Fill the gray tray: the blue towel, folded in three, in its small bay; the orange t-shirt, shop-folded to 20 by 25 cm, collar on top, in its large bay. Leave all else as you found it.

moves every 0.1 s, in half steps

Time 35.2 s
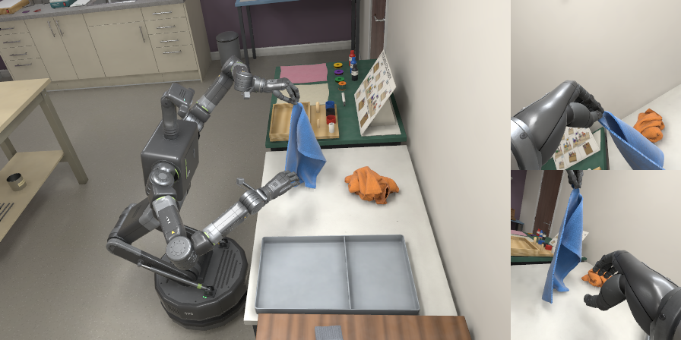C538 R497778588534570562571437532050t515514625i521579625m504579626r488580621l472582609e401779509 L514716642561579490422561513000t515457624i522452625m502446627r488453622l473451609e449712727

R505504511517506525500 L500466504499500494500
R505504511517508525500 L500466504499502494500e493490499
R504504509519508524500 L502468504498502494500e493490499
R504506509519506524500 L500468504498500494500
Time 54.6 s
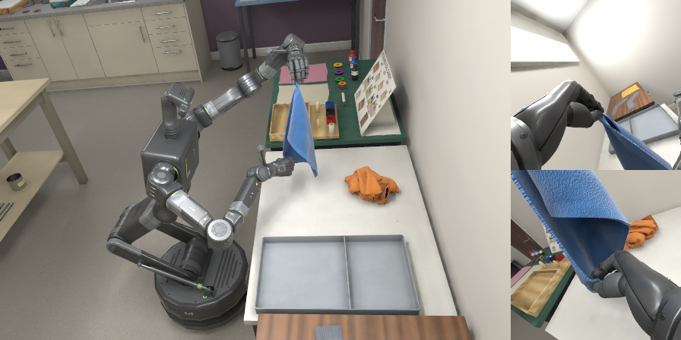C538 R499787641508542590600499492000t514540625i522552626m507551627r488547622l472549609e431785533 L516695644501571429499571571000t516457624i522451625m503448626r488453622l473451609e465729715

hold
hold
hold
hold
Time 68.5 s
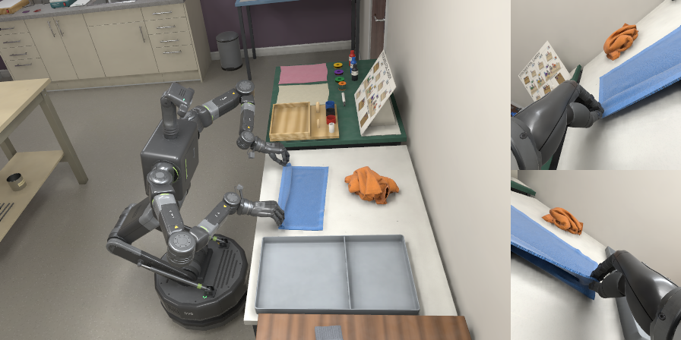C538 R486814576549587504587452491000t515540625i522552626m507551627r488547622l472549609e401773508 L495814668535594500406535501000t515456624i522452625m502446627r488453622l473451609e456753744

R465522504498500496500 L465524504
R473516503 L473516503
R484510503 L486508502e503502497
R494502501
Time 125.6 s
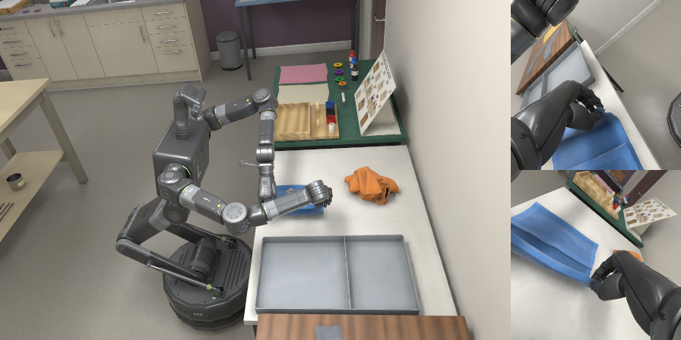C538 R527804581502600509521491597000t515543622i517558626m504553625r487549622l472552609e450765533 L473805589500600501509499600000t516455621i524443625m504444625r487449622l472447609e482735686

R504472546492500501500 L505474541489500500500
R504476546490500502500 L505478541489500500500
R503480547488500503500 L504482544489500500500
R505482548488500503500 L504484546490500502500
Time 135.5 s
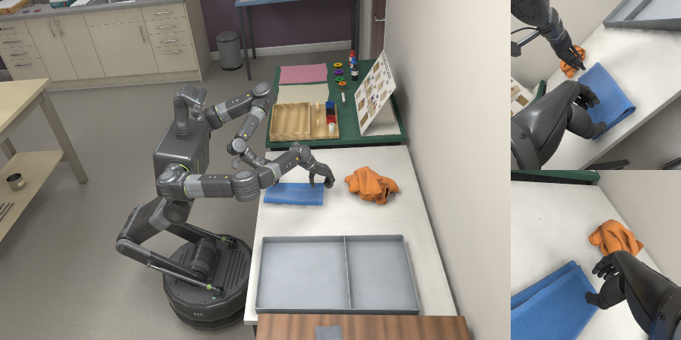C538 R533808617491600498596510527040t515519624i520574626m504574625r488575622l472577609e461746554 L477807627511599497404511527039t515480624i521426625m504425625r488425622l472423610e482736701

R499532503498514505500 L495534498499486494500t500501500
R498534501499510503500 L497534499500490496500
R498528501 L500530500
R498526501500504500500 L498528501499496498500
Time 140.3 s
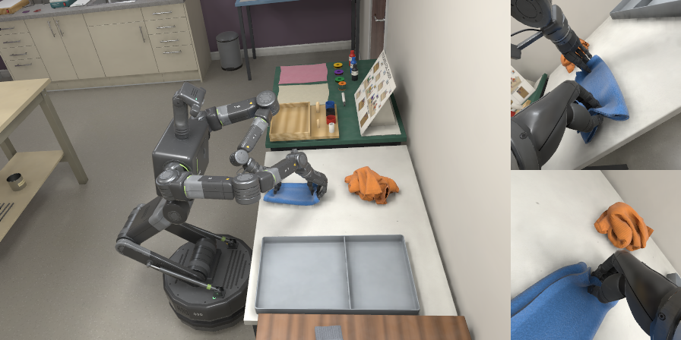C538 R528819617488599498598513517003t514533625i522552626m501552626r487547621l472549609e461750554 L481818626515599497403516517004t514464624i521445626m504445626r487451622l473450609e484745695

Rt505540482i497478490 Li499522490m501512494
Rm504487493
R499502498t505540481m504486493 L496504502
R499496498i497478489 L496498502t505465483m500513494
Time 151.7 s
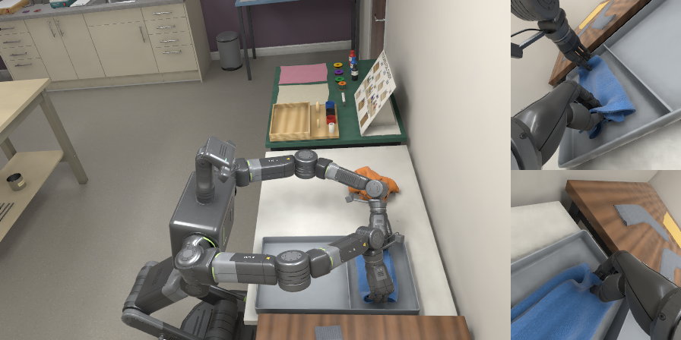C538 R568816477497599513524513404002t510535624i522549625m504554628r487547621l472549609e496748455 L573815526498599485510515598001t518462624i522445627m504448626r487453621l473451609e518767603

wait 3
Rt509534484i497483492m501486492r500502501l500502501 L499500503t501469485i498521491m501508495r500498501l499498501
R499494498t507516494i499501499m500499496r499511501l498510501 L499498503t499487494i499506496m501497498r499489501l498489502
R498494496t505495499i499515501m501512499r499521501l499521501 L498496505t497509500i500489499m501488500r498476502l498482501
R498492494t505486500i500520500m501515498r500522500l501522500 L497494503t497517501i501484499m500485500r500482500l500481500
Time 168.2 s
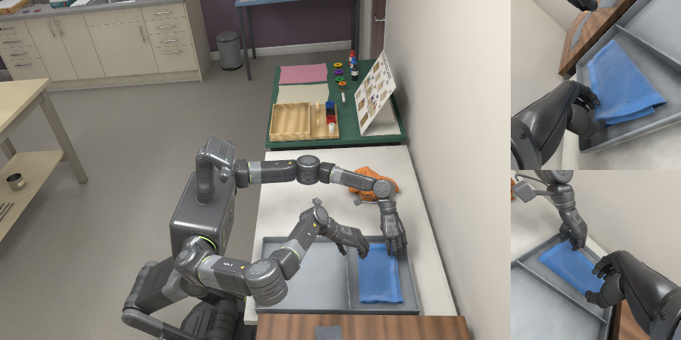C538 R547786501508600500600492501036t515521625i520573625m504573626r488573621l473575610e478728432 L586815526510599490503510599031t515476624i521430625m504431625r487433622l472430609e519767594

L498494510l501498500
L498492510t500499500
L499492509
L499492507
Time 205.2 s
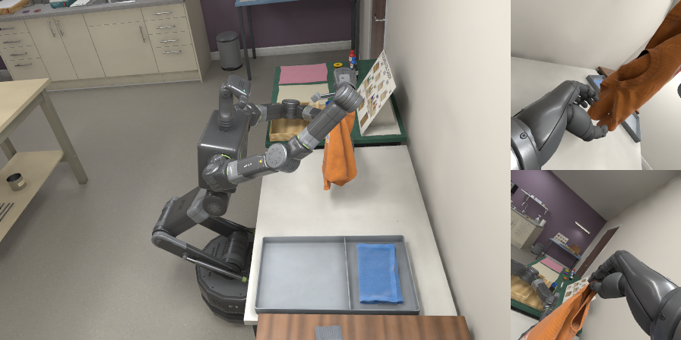C538 R554688612506571570506429570000t513541624i521550625m502548626r487547622l472549609e496723558 L555784639439516423422500562054t515488624i521419625m504419626r487418622l472416609e510786746

L500500489497522503500e520524455
L499498487497524503500
L497498488497524503500
L496498486495524504500e522512449
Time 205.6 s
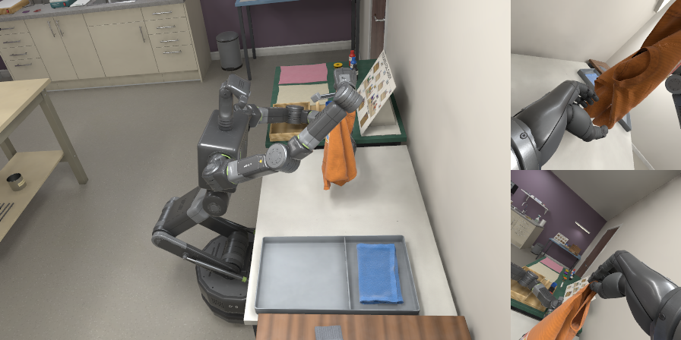C538 R554688612506571570506429570000t513541624i521550625m502548626r487547622l472549609e496723558 L555784637427513433432499574055t515488624i521418625m504418626r487418622l472415609e515790738

L496498486495522504500e520516446
L496498484495522504500e521512443
L496498484497522503500e522504445
L496496484497522503500e521504443
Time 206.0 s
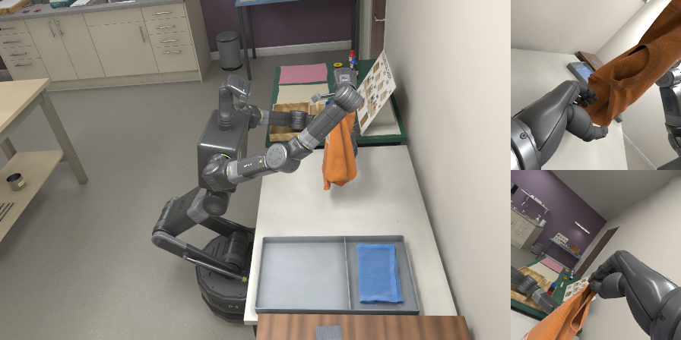C538 R554689612506571571506429570000t513541624i521550625m502548626r487547622l472549609e496723558 L554784635418509443443500582055t515488624i521418625m504418626r487418622l472415609e518792728

L491496484499520503500e516508450
L498498501500500500500
hold
hold
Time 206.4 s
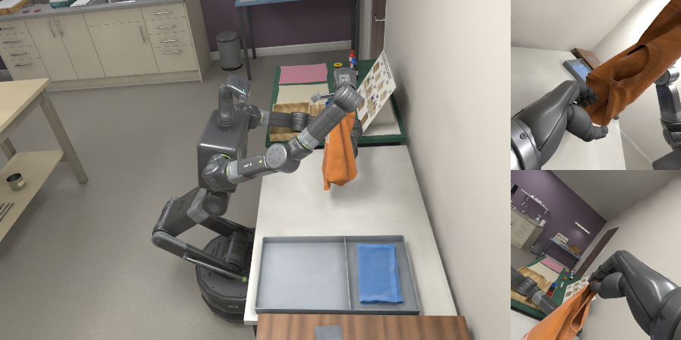C538 R554688612506571571506429570000t513541624i521550625m502548626r487547622l472549609e496723558 L554784635415508448447500585055t515488624i521418625m504418626r487418622l472415609e519792725

hold
hold
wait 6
Le504482505
Le509468511
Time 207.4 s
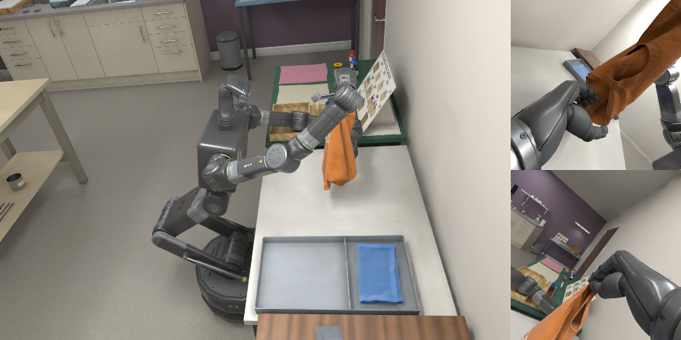C538 R554688612506571571506429570000t513541624i521550625m502548626r487547622l472549609e496723558 L554784635415508448448500585055t515488624i521418625m504418626r487418622l472415609e520791726

L497496499e511460515
Le512462512
Le510462509
Le509466505
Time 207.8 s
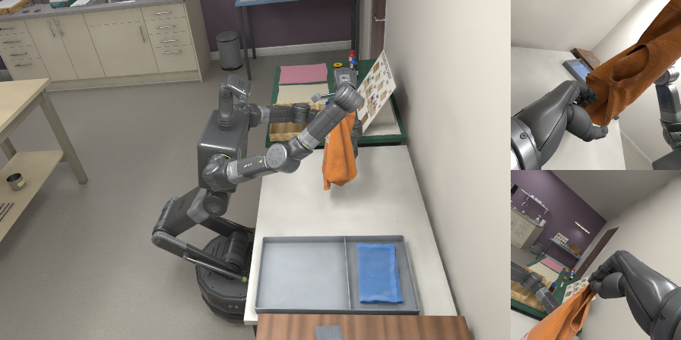C538 R554688612506571571506429570000t513541624i521550625m502548626r487547622l472549609e496723558 L554784634415508448448500585055t515488624i521418625m504418626r487418622l472415609e521783729

hold
L498498501
hold
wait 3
R494488501e499490507 L496488500e500490496
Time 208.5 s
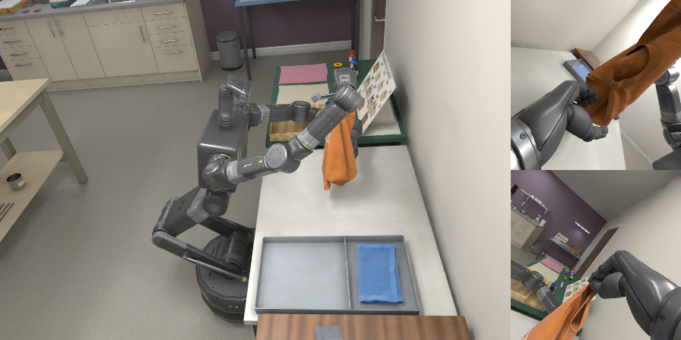C538 R554688612506571571506429570000t513541624i521550625m502548626r487547622l472549609e496723558 L554784635415508448447500585055t515488624i521418625m504418626r487418622l472415609e522781729

R489470500499500498500e492468512 L496470500499500498500e497470493
R486450502e486444523 L494448501e493450488
R488440503e483428538 L494440501e491442484
R496444502e485420552 L496444500e490446481
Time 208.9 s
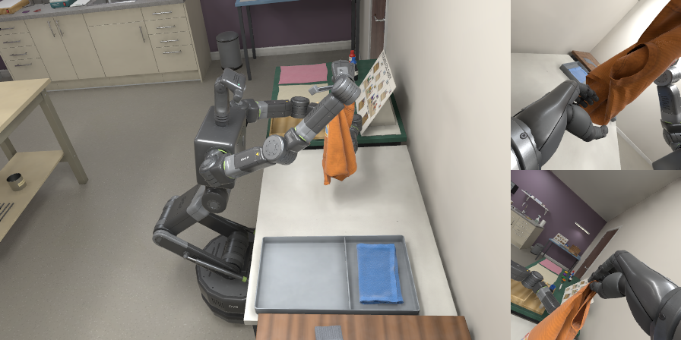C538 R552680612506571570505429570000t513541624i521550625m502548626r487547622l472549609e494714561 L554775635415508448448501585055t515488624i521418625m504418626r487418622l472415609e520773728

R504456498e486420558 L500454500e491448478
R506470499e490436543 L503468501e492452475
R506488498501500502500e495462528 L502486499501500502500
R503500497e500486515 L499498498
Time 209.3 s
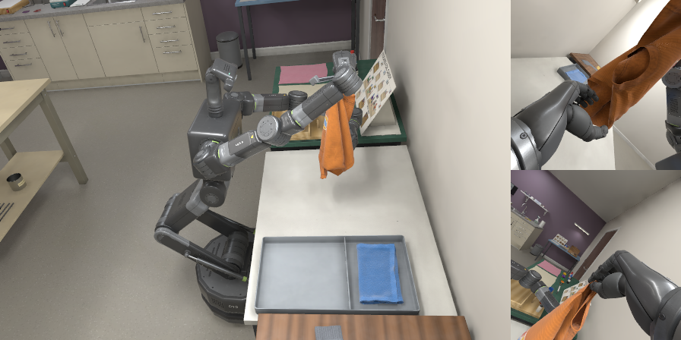C538 R554673612506571570506429571000t513541624i521550625m502548626r487547622l472549609e491701569 L554769635415508448447501585055t515488624i521418625m504418626r487418622l472415609e519763725

hold
L500496500
L498494501
hold
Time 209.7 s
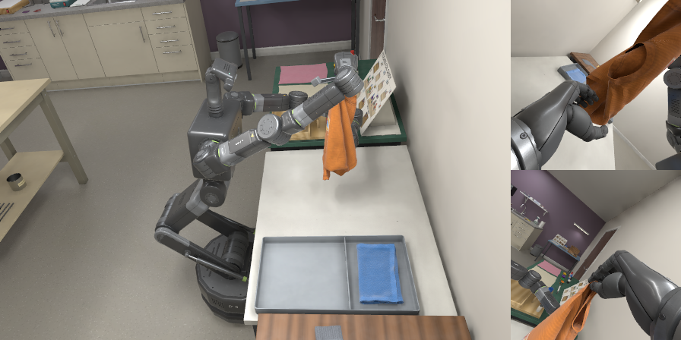C538 R555674612506571571506429570000t513541624i521550625m502548626r487547622l472549609e491701570 L554770635415507448447500585055t515488624i521418625m504418626r487418622l472415609e519764725

hold
hold
hold
hold
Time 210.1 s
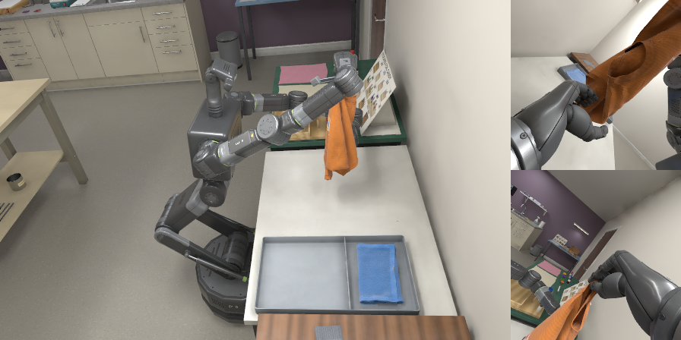C538 R554674612506571571506429570000t513541624i521550625m502548626r487547622l472549609e491701570 L554769635415508448447500585055t515488624i521418625m504418626r487418622l472415609e519764725

hold
L492496497501502497500
L486496493503502497500e500506496
L478496490504504494500e499508498
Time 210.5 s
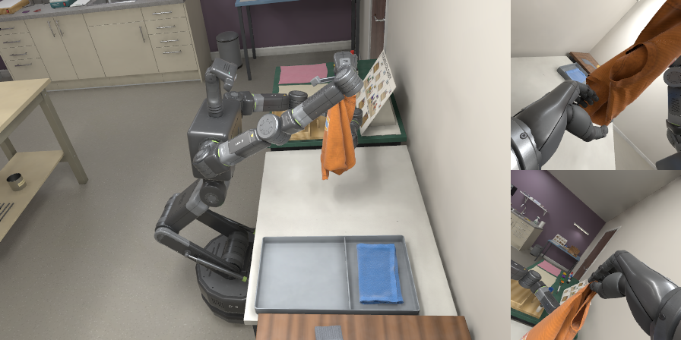C538 R554674612506571571506429570000t513541624i521550625m502548626r487547622l472549609e491701570 L553769634415509448448500586055t515488624i521418625m504418626r487418622l472415609e519764725

L473496488503506492500e499506498
L472496486505508491500e500504496
L472494486505508491500e500502496
L470496485505508491500e500504496
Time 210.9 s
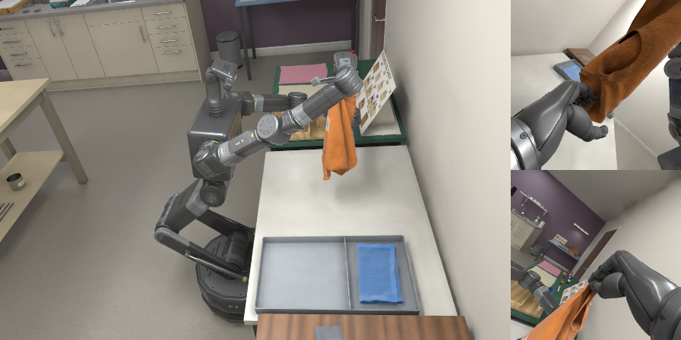C538 R554674612506571571506429570000t513541624i521550625m502548626r487547622l472549609e491701570 L548769632413515453452500588055t515488624i521418625m504418626r487418622l472415609e518765724

L472494486505506491500e500502496
L477494488503506492500e499504494
L483494490502504495500e499506494
L490498496
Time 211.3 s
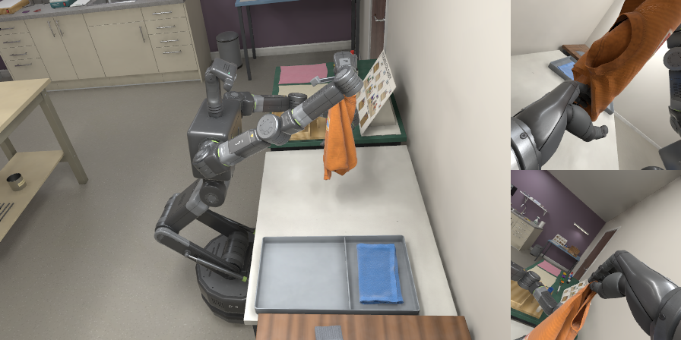C538 R554674612506571571506429570000t513541624i521550625m502548626r487547622l472549609e491701570 L544769629412521457456500590055t515488624i521418625m504418626r487418622l472415609e518766724

hold
hold
hold
hold
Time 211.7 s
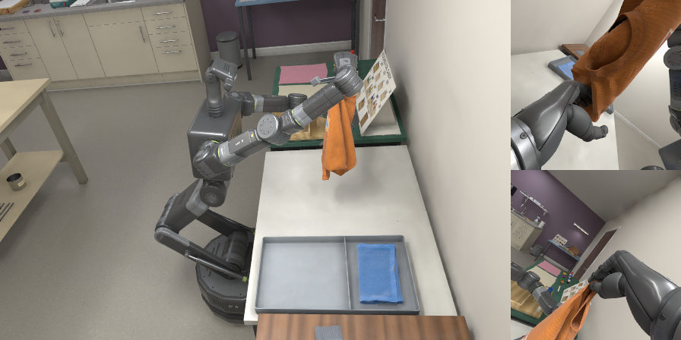C538 R554674612506571571506429570000t513541624i521550625m502548626r487547622l472549609e491701570 L544769629412521457456500590055t515488624i521418625m504418626r487418622l472415609e518766724

hold
hold
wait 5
L497496499t500495500i500505500m500505500r500505500l500504500
L499494498t500494500e501506493
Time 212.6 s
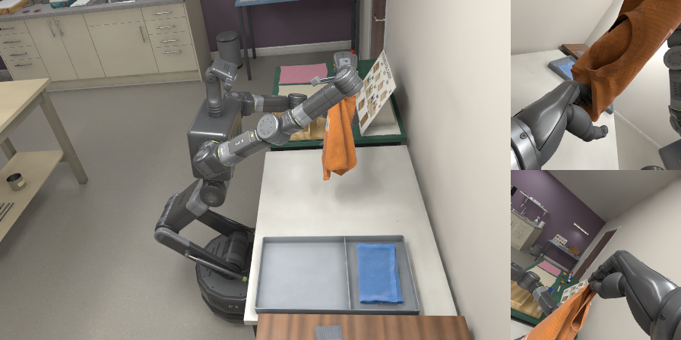C538 R554674612506571571506429570000t513541624i521550625m502548626r487547622l472549609e491701570 L544769629412521457456500590054t515488624i521419625m504419626r487419622l473417609e518766724

L499492498i500505500m500505500r500505500l500504500e500510489
L499494498t500496500i500505500m500506500r500505500l500504500e500510489
L499494498t500496500i500505500m500506500r500505500l500504500e500508489
L499494498i500505500m500506500r500505500l500504500e502508490
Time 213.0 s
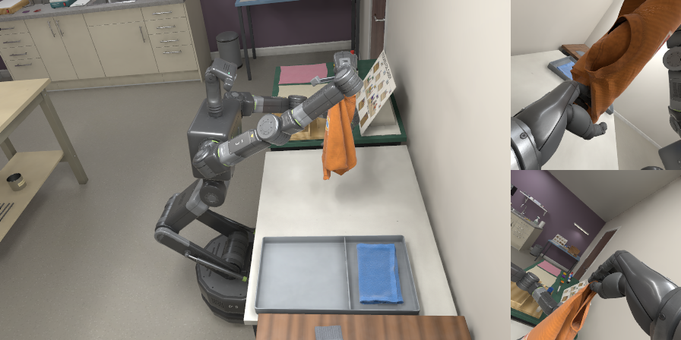C538 R554674612506571571506429570000t513541624i521550625m502548626r487547622l472549609e491701570 L544768629412521457456500590040t515481624i521426625m504427626r487426622l472422609e518768723

Lt500496500i500505500m500506500r500505500l500504500e501506493
Lt500496500i500505500m500506500r500506500l500504500
Lt500496500i500505500m500506500r500506500l500504500
Lt500496500i500505500m500506500r500506500l500505500
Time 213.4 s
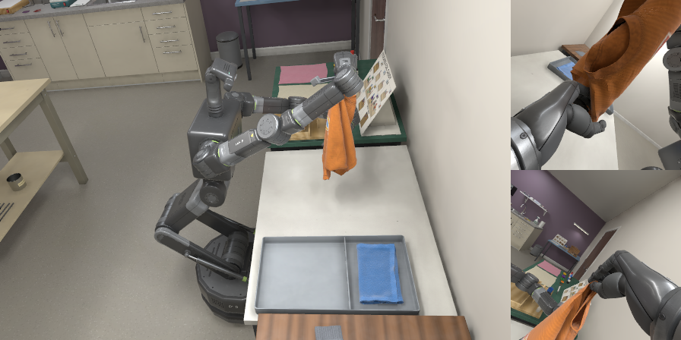C538 R554674612506571571506429570000t513541624i521550625m502548626r487547622l472549609e491701570 L544768629412521457456500590030t515477624i521432625m504433626r487432622l472427609e518768722

Lt500496500i500505500m500506500r500506500l500505500
Lt500496500i500505500m500506500r500506500l500505500
Lt500495500i500505500m500506500r500506500l500505500
Lt500495500i500505500m500506500r500506500l500506500
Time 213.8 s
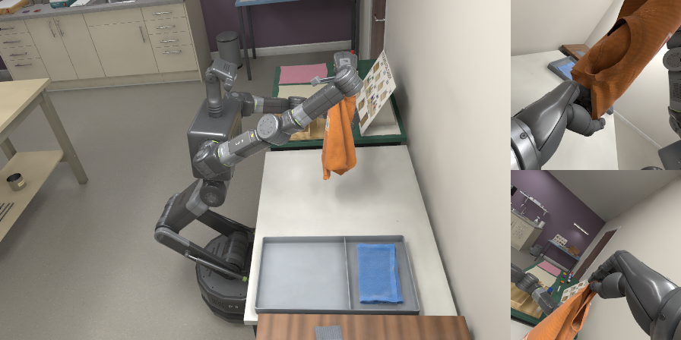C538 R554674612506571571506429570000t513541624i521550625m502548626r487547622l472549609e491701570 L544768629412521457456500590017t515472624i521439626m504442626r487440622l472434610e518768722

Lt500495500i500506500m500506500r500506500l500506500
Lt500495500i500506500m500506499r500506500l500506500
Lt500495500i500506500m500506499r500506500l500506500
Lt500495500i500506500m500506500r500506500l500506500
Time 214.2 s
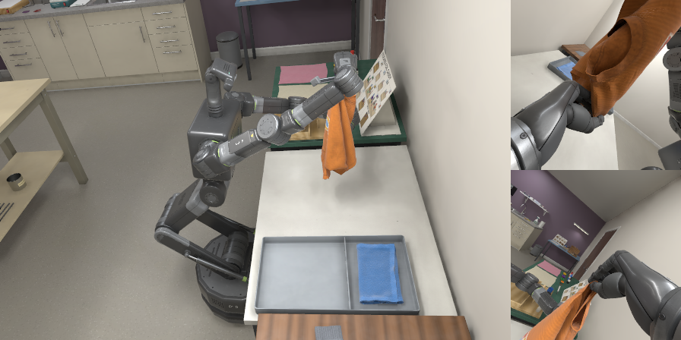C538 R554674612506571571506429570000t513541624i521550625m502548626r487547622l472549609e491701570 L544768629412521457456500590004t515466624i521446626m504449625r487448622l472441610e518768722

Lt500495500i500506499r500506499l500506500
Lt500495500i500506498l501506500
Lt500493499l501506500
Lt500493499
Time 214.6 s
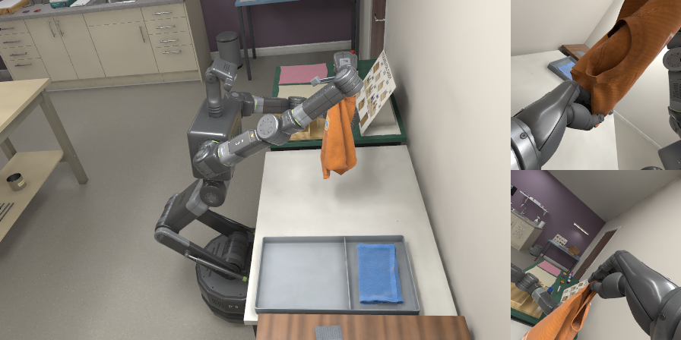C538 R554674612506571571506429570000t513541624i521550625m502548626r487547622l472549609e491701570 L544768629412521457456500590000t515464625i522449626m504452626r487453621l472448610e518768722

Lt501484494i498508497m500505497
Lt503472488i498515494m501509495
Lt504463480i497521490m501512493
hold
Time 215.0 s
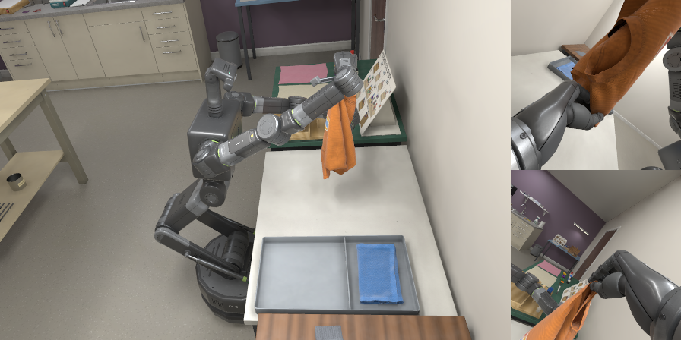C538 R554674612506571571506429570000t513541624i521550625m502548626r487547622l472549609e491701570 L544768629412521457456500590000t516462625i525450626m505452626r487453621l473451610e518768722

Li493519491
Lt504464481m499512493
Li496521490
hold
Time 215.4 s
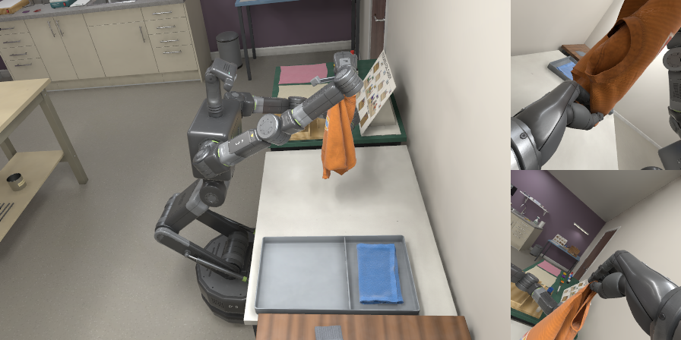C538 R554674612506571571506429570000t513541624i521550625m502548626r487547622l472549609e491701570 L544768629412521457456500590000t515461625i522449626m505452626r487453621l473451610e518768722

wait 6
L498496501
R496498495500504500500 L501492506502496495500
R495498489501508502500 L501488513505492491500
R495498478502514504500 L503482523507488486500
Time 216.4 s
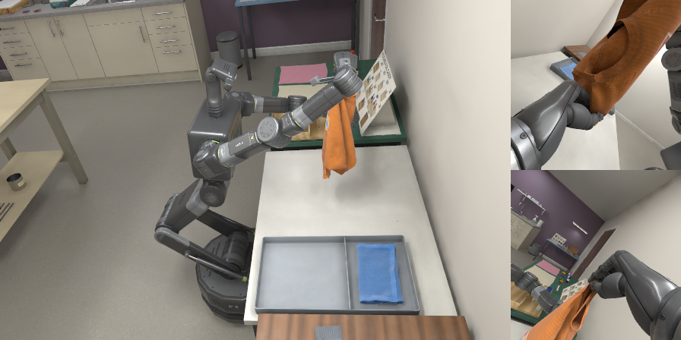C538 R554674611507571570508429570000t513541624i521550625m502548626r487547622l472549609e491703566 L545767630414524455454500589000t515461625i522449626m505452626r487453621l473451610e518767724

R493500473502518506500 L503478527509484481500
R493500468502520506500 L505472533510482478500
R493500468501520506500 L503470533510480478500
R496498469501522506500 L503470533508480479500
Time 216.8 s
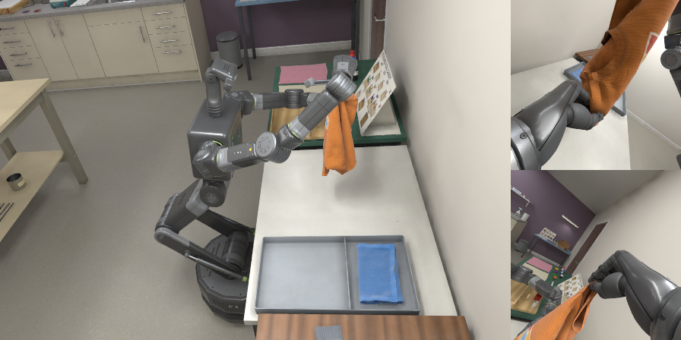C538 R554674606513570570518429568000t513541624i521550626m502548626r487547622l472549609e489708553 L546764635422536449445501584000t515461625i522449626m505452626r487453621l473451610e515763734

R496498469502522504500 L504468535508480479500
R496498469502520504500 L506468534509482481500
R495498467502520506500 L506464534511482480500
R494500466502520506500 L506464534511482480500
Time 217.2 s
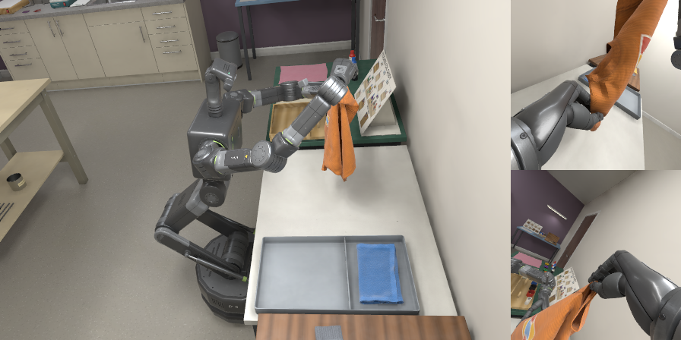C538 R554674599521570568532429563000t513541624i522550626m502548626r487547622l472549609e485711545 L548757642437551441434504575000t515461625i522449626m505452626r487453621l473451610e511757743

R493504464502522506500 L505462537510482478500
R493508464501522506500 L505460537508482479500e479460537
R493512464501522506500 L508456538508480479500
R492514466500520504500 L508454538511480480500
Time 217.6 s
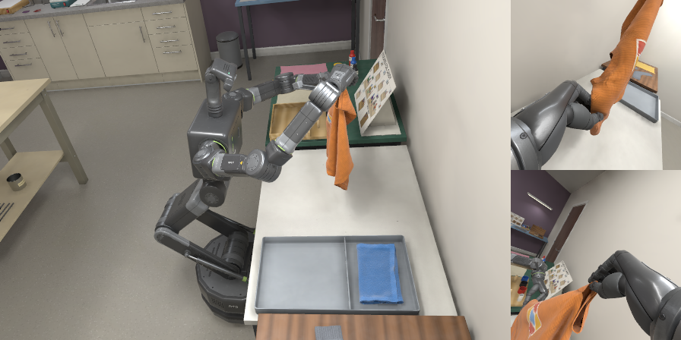C538 R554676592528571565544431557000t513541624i522550626m502548626r487547622l472549609e479714536 L551750649453563438426510566000t515461625i522449626m505452626r487453621l473451610e507749751

R492516466502520504500e466514462 L507454536511480480500
R493516468502520506500e465510465 L505454533511482480500
R493518468502520506500 L506454530510482478500
R493518473501520506500 L505450528510482478500
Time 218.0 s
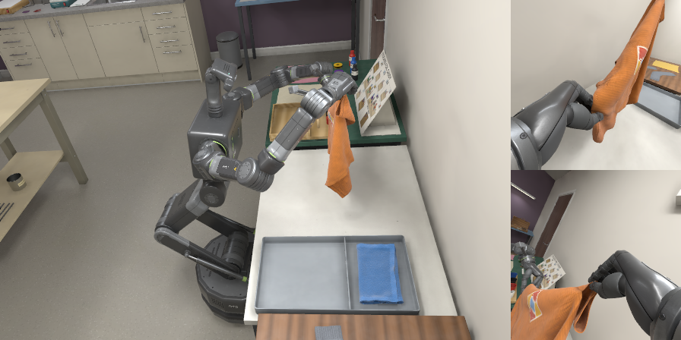C538 R553679585534571561553432550000t514541624i522550626m502548626r487547622l472549609e472717529 L553742656471573438419516557000t515461625i522449626m505452626r487453621l473451610e503742756

R493522475501520506500 L505450526508482479500
R494522476501522506500 L505446526508482479500
R492524477502522504500 L507446525510482478500
R492526477502520504500 L508444523511480480500
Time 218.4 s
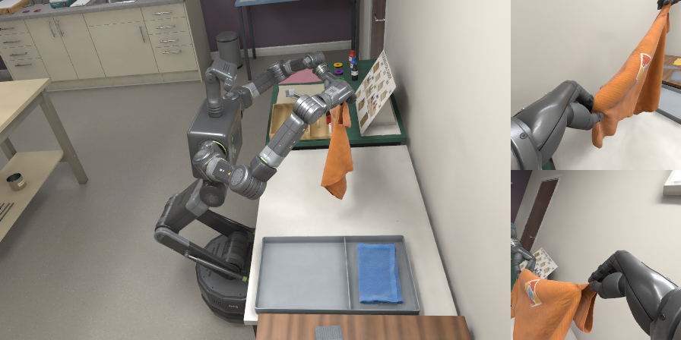C538 R553684581539572557562434542000t514541624i522550626m502548626r487547622l472549609e466719524 L555734661487579440416524549000t515461625i522449626m505452626r487453621l473451610e500737759

R493526479501520506500 L506444519511480480500
R495526483501520506500 L505444517508480479500
R495524487501520506500 L504446516510482478500e494464501
R495522489501520506500 L505446513510482478500e495466498
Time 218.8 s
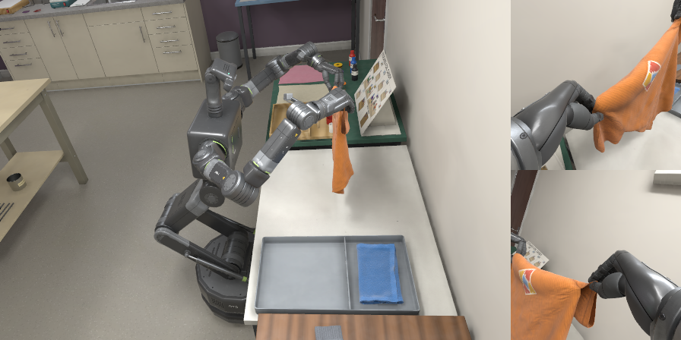C538 R552690576544574551570436531000t514542624i522550626m502548626r487547622l472549609e460721520 L558722665509584446414534538000t515462625i522449626m505452626r487453621l473451610e499731759

R496520491502522506500 L504448509510482478500
R497520493502522504500 L503452507509480481500
R495520493500522504500 L503452507509480481500
R496518495501520506500e478488494 L504452505510482478500
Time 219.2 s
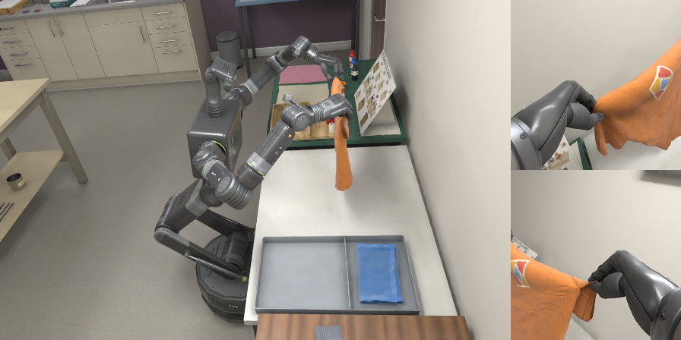C538 R552694575549574546575438521000t514542624i522550626m502548626r487547622l472549609e455721517 L559713667525585453415542531000t515462625i522449626m505452626r487453621l473451610e499725757

R496518495501520506500e481490495 L504454505510482478500
R497516497502520506500 L503454503510482478500
R497518499501520506500 L503458501509482481500
R498512501500518504500 L503464501508484483500
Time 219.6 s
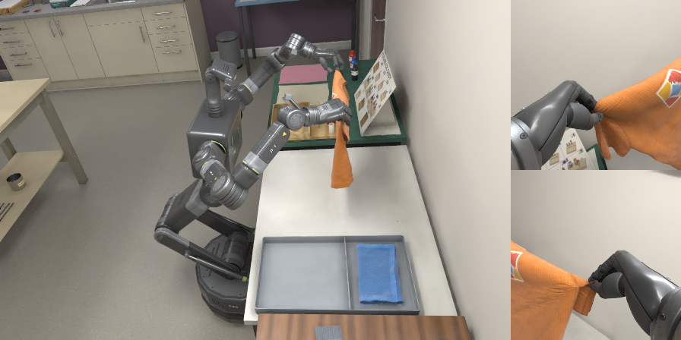C538 R552698573551576540580441510000t514542624i522550626m502548626r487547622l472549609e452719517 L561705668542583464418552524000t515462625i522449626m505452626r487453621l473451610e500720754

R498508501501512502500 L500472500505488487500
R498504501500506500500 L498484501503494492500
L498492501
hold
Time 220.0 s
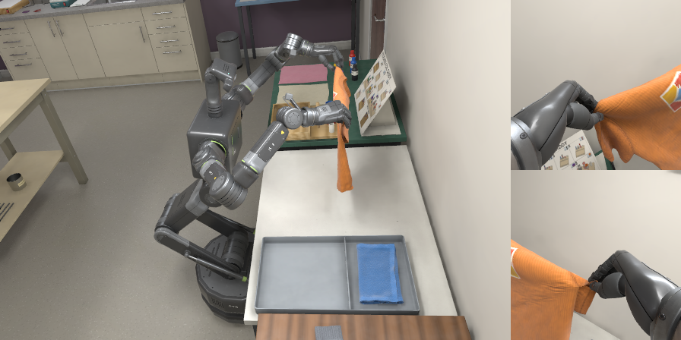C538 R552700573553577536582442504000t514542624i522551626m502548626r487547622l472549609e452719516 L562700668551581470421558520000t515462625i522449626m505452626r487453621l473451610e500718753

hold
hold
hold
hold
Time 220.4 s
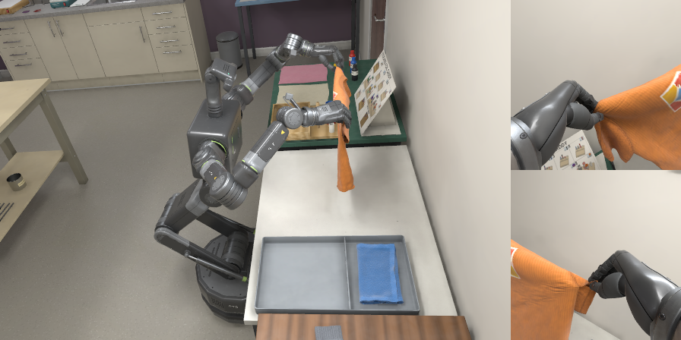C538 R552700573553577536582442504000t514542624i522551626m502548626r487547622l472549609e452719517 L562700668551581470421557520000t515462625i522449626m505452626r487453621l473451610e501718753

R496496502 L496498502
L497498503
R496496502
hold
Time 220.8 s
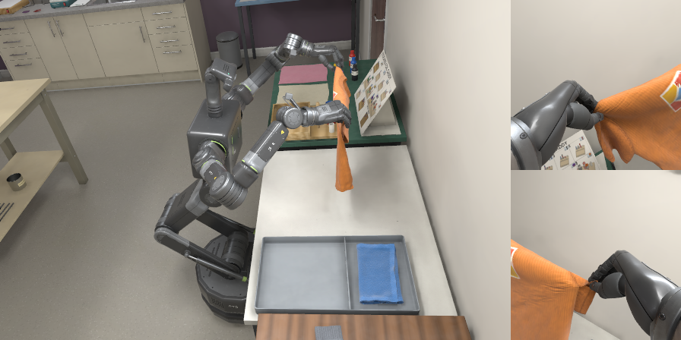C538 R552700573553577536582442504000t514542624i522551626m502548626r487547622l472549609e452719517 L562700668551581470421558520000t515462625i522449626m505452626r487453621l473451610e500718753

hold
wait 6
B499500497
B496499486
B490498469
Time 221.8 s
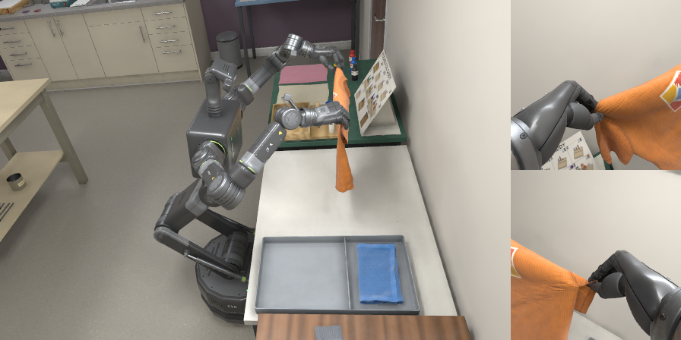C538 R549700570554577534582442502000t514542624i522551626m502548626r487547622l472549609e449719516 L562701665550581468421557522000t515462625i522449626m505452626r487453621l473451610e501718752

L493496499 B485498453
B481497441
B479497434
B478497431
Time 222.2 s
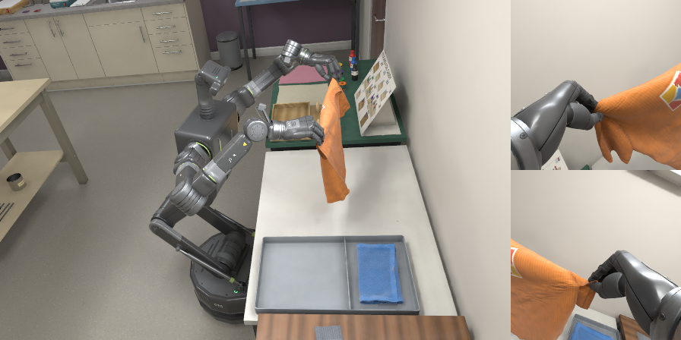C538 R524700549559577524580442487000t514542624i522551626m502548626r487547622l472549609e419719514 L554700640544581460427558536000t515462625i522449626m505452626r487453621l473451610e510718738

R501500502501502502500 B479497433
B481497439
R502498504 B484498450
B489499465
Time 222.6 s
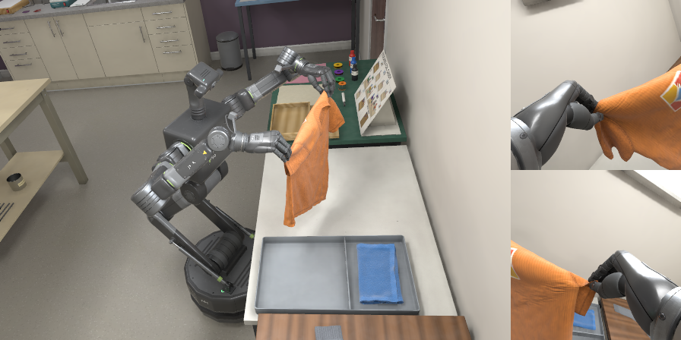C538 R501700535562577515578443474000t514542624i522551626m502548626r487547622l472549609e388719518 L544700620537581454433557547000t515462625i522449626m505452626r487453621l473451610e517718721

B495499483
hold
hold
hold
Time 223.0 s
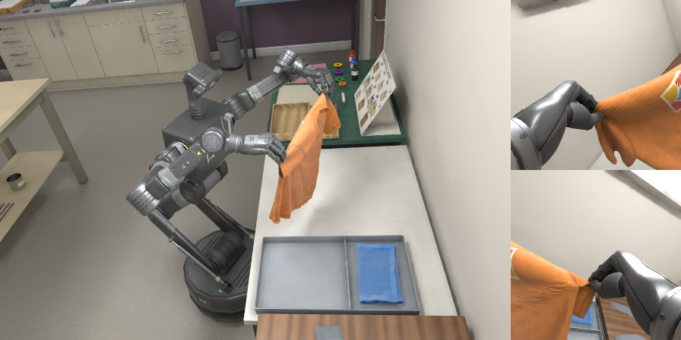C538 R497700533562577513577443472000t514542624i522551626m502548626r487547622l472549609e383719519 L543700617536581453434557549000t515462625i522449626m505452626r487453621l473451610e518718719

hold
hold
hold
hold
